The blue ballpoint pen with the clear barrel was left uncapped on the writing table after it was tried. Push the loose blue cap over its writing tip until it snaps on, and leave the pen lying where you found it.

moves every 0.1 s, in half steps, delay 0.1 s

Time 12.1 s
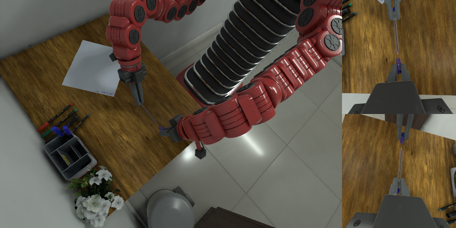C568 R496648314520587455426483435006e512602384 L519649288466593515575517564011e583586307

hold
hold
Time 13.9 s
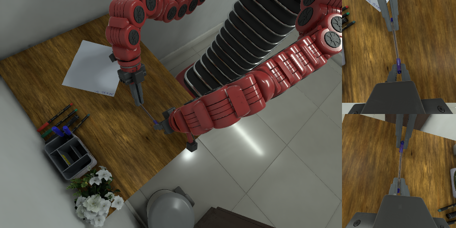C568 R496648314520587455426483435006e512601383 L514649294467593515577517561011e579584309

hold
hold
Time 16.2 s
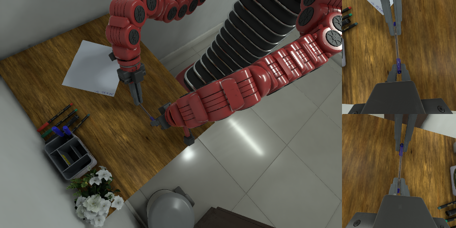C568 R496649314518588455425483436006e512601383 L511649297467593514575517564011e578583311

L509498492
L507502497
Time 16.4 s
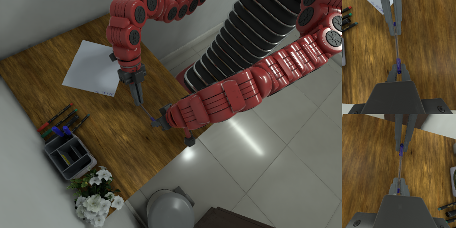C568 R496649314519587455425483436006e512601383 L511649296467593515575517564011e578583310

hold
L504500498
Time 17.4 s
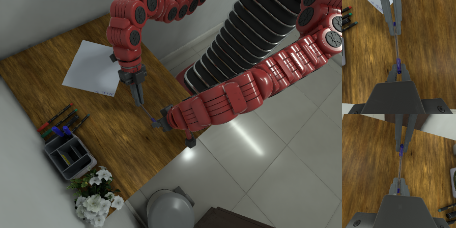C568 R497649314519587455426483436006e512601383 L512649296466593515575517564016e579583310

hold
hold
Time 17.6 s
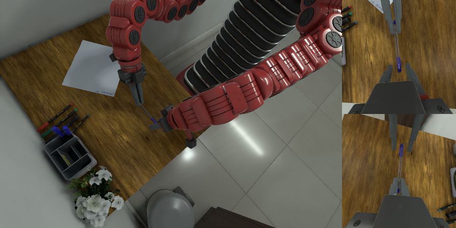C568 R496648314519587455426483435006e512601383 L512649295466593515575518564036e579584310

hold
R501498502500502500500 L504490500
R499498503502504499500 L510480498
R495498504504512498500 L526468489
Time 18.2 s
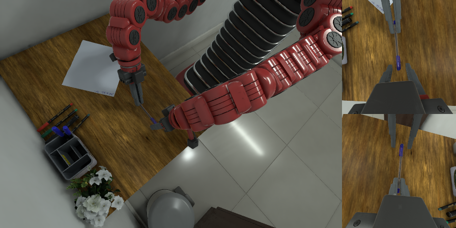C568 R496649314519587455424484437006e512601383 L513647295466593514575518564036e580583310

R490496498509538496500 L558462468
R487498495509544496500 L552470469
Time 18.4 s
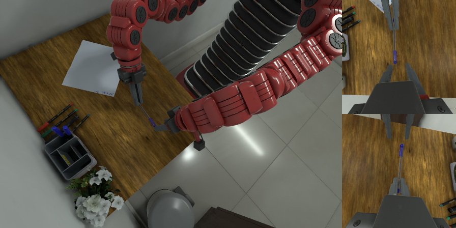C568 R495648314515588456418486444006e514601382 L519643292466593514575518564036e585582308

R486498489509546496500 L542478477e530482478
R485498485509548496500 L531484486
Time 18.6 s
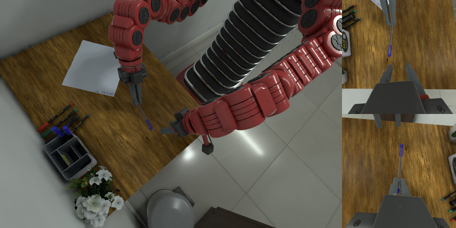C568 R494648314512589456413488452006e514601382 L522641289465593514575518564036e587582307

R486496482507548497500
R485498480505548498500
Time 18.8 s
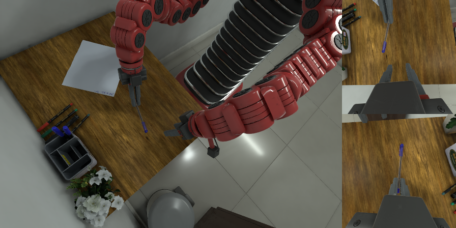C568 R493648312507590457407491464006e516601380 L525639288466593514575518564036e589580306

R486498478505548498500
R485500476504550498500 L501498502
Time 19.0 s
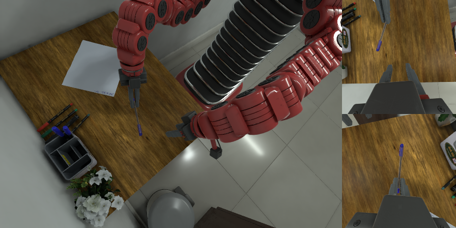C568 R492648311503591459403492477006e518600378 L526639287466593514575518564036e590580306

R486498473502550499500
R486500473502550499500
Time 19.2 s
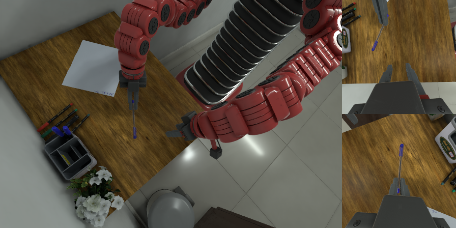C568 R491649308498592460401494490006e519599375 L526639287466593515575518564036e590580306

R486500473500548500500
R487502471499548498500
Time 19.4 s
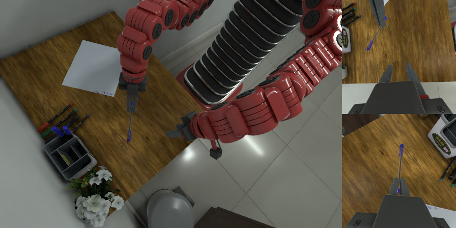C568 R489649306493592461400494504006e521598373 L526639287466593515575518564036e590580306

R486500469496548500500
R489502470496548500500
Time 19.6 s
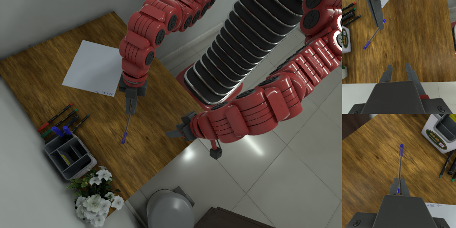C568 R488649304488592463402494518006e523596370 L526639287466593515575518564036e590580306

R489508474496548500500
R487508475495550502500
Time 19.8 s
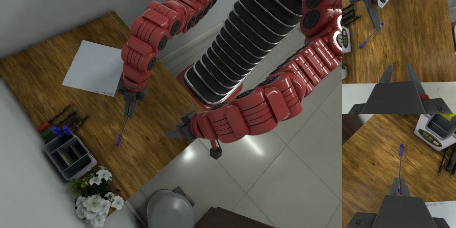C568 R487650301484592464405495531006e525595367 L526639287466593515575518564036e590580306

R490510478492550501500
R492510477490548502500
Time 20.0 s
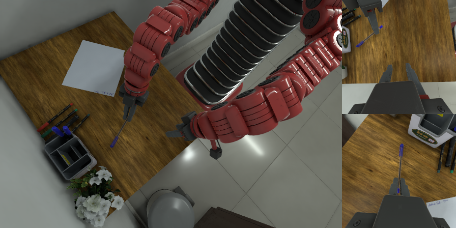C568 R486651299479592466410496544006e527593365 L526639287466593515575518564036e590580306

R492514482490548502500
R492518486490544502500
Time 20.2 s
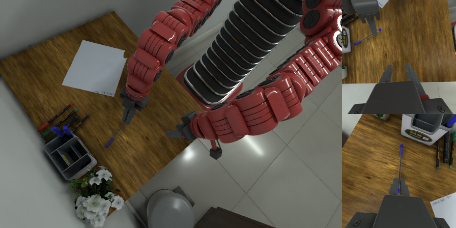C568 R485652296474591467417497556006e529593362 L526639287466593515575518564036e590580306

R493516490490538502500
R497518493492528501500
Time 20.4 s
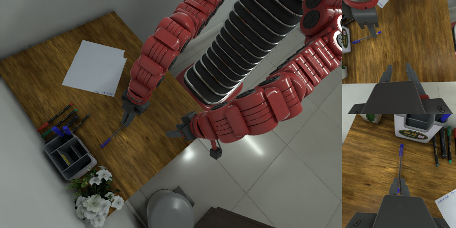C568 R484653295469590468426498567006e531592360 L526639287466593515575518564036e590580306

R498518495
R498518501
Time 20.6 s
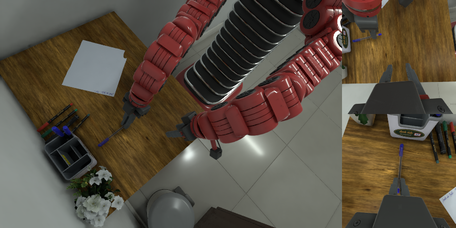C568 R484656294465589469433500574006e533591358 L526639287466593515575518564036e590580306

hold
hold
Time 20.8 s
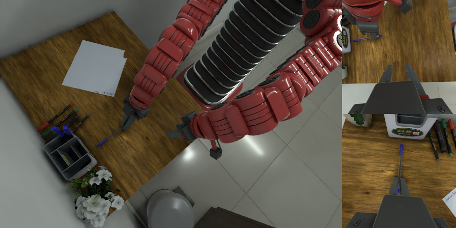C568 R484657293465588469434500576006e533590357 L526639287466593515575518564036e590580306

R502500504
hold
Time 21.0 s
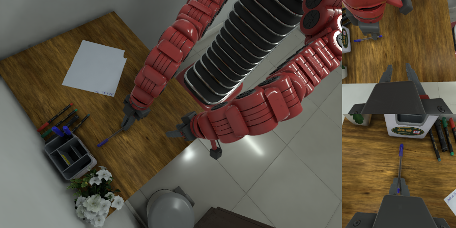C568 R484658293465588469434500576006e533591358 L526639287466593515575517564036e590580306

hold
hold
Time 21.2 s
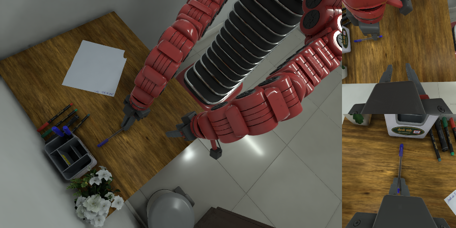C568 R484658293465588469434500575006e533590357 L526639287466593515575517564036e590580306

hold
hold
R501496506 L500498504
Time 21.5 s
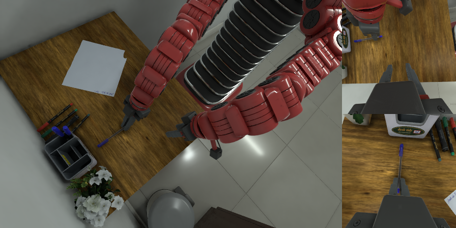C568 R484658293465588469434500575006e533590357 L526639287466593515575518564036e590580306

R501496508
hold
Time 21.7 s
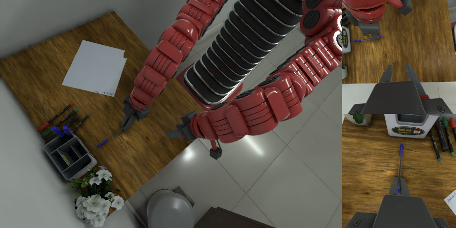C568 R484658293465588469434500575006e533590357 L526639287466593515575517564036e590580306

hold
hold
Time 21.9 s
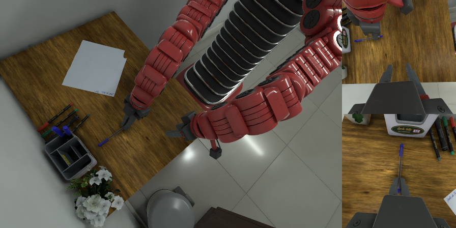C568 R484658294465588469434500575006e534592358 L526639287466593515575517564036e590580306

hold
R502494504500500500522
hold
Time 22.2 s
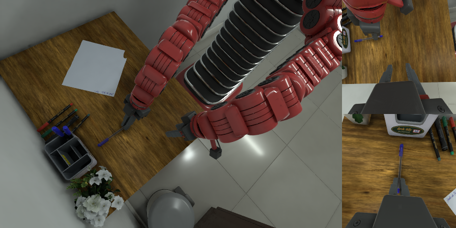C568 R484658294465588469434500575006e534592358 L526639287466593515575517564036e590580306

hold
hold
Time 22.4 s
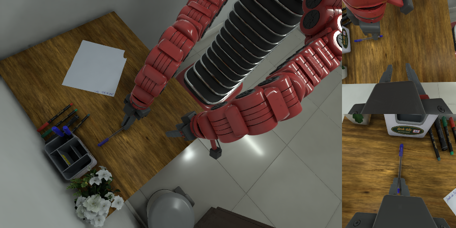C568 R484658294465588470434500575012e534592358 L526639287466593515575517564036e590580306

R499498503
hold
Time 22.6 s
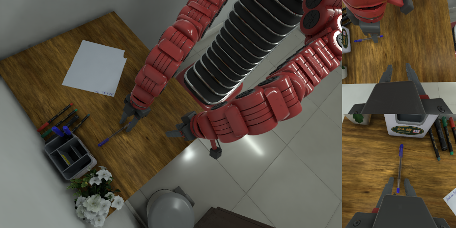C568 R484658294465589470434500575028e534592358 L526639287466593515575517564036e590580306

R502488505
R509470511
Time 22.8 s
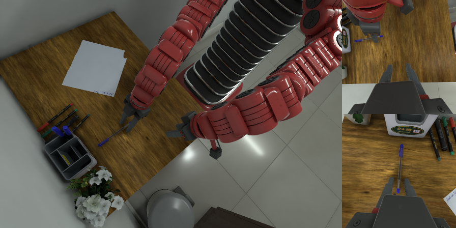C568 R484658294465588470434500575028e534592358 L526639287466593515575517564036e590580306

R516448517
R522426521
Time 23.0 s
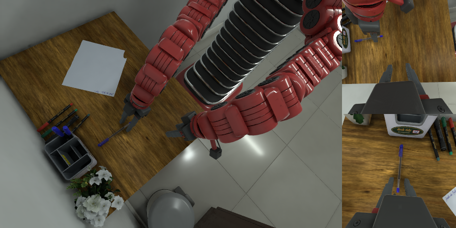C568 R484656294465589469434500575028e534593359 L526639287466593515575517564036e590580306

R523416523
R522412521
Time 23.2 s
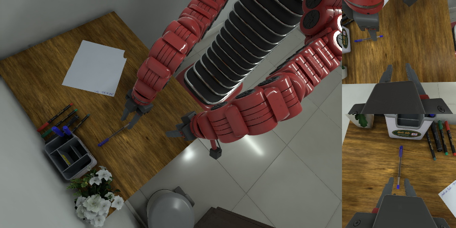C568 R486651296465588469434500575028e535595360 L526639287466593515575517564036e590580306

R519428518
R515444515
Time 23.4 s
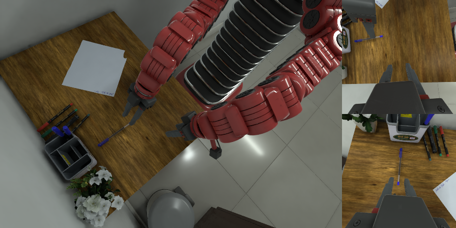C568 R488643297465588468434500575028e536594361 L526639287466593515575517564036e590580306

R509460511
hold
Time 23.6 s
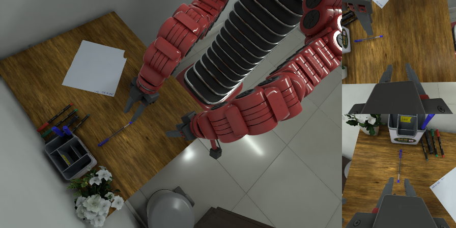C568 R489638299465588469434500575028e537593361 L526639287466593515575517564036e590580306

hold
hold
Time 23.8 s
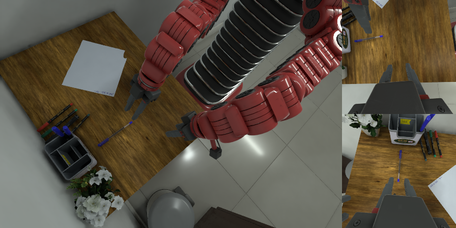C568 R490636299465588469434500575028e537591361 L526639287466593515575517564036e590580306

hold
hold
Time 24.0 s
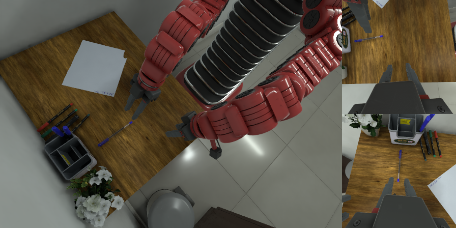C568 R490636299465588469434500575028e537591361 L526639287466593515575517564036e590580306

hold
hold
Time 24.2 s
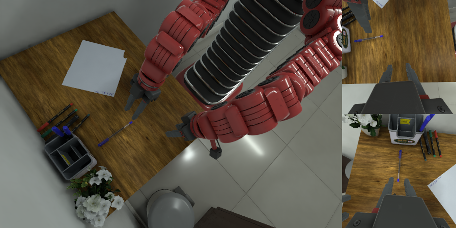C568 R490636299465588469434500575028e537591361 L526639287466593515575517564036e590580306

R501498502
hold
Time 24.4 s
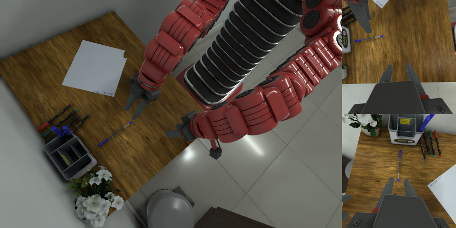C568 R490636299465588469434500575028e537591361 L526639287466593515575517564036e590580306

hold
hold
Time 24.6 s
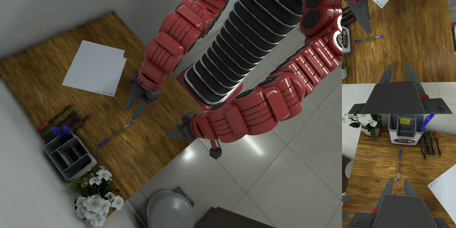C568 R490636299465588469434500575028e537591361 L526639287466593515575517564036e590580306

done
